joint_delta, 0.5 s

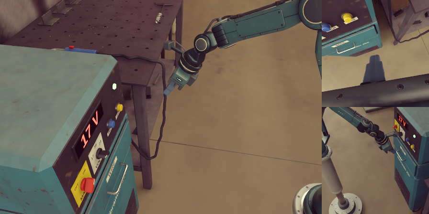R joints 17 28 102 -19 25 -21, 544 -76 1008, 47 17 -87, 28 -96 -4, 0. Camera 148 491 1554, 45 -60 -67, -81 -59 -2

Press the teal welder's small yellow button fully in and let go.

R429609477472293468501
